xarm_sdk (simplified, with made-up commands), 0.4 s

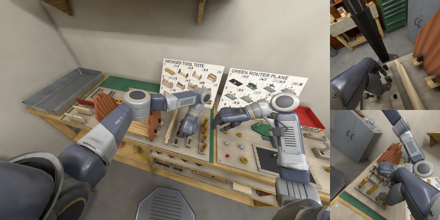R 423 -197 173, 0 18 -98, 4 98 18, 11, tips 15 29 124, 15 66 125, 7 43 74, -10 40 66, -21 39 59. L 437 -22 71, 10 28 -95, 99 -5 9, 11, tips 15 -28 124, 15 -65 125, 6 -44 75, -10 -40 66, -21 -39 59. Base. Head 9 49. Camera 111 10 624, 65 10 -75, 15 -99 0
right.set_servo_cartesian([423.5, -196.5, 173.4, 169.8, -0.2, 177.7])
right.set_gripper_position(98)
right.move_thumb(15.1, 28.5, 124.1)
right.move_index(14.8, 65.8, 125.3)
right.move_middle(6.7, 43.4, 74.5)
right.move_ring(-9.9, 39.9, 65.8)
right.move_little(-21.5, 39.2, 59.4)
left.set_servo_cartesian([436.9, -22.0, 70.9, 174.5, -16.5, 88.7])
left.set_gripper_position(100)
left.move_thumb(15.1, -28.2, 124.1)
left.move_index(15.0, -65.2, 125.1)
left.move_middle(6.4, -43.7, 74.5)
left.move_ring(-9.9, -40.0, 66.4)
left.move_little(-20.9, -38.7, 59.5)
base.move(0.0, 0.0, 0.0)
head.move(8.7, 48.7)

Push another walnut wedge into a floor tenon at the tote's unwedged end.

right.set_servo_cartesian([423.6, -196.6, 173.4, 169.8, -0.2, 177.7])
right.set_gripper_position(99)
right.move_thumb(14.8, 28.5, 123.9)
right.move_index(14.3, 65.9, 125.1)
right.move_middle(6.6, 43.0, 74.1)
right.move_little(-21.3, 39.2, 59.1)
left.set_servo_cartesian([437.0, -22.0, 71.0, 174.5, -16.4, 88.8])
left.set_gripper_position(17)
left.move_thumb(15.2, -34.8, 124.1)
left.move_index(16.0, -58.6, 125.2)
left.move_middle(6.4, -43.4, 74.0)
left.move_ring(-9.3, -40.1, 65.9)
left.move_little(-20.6, -38.7, 59.4)
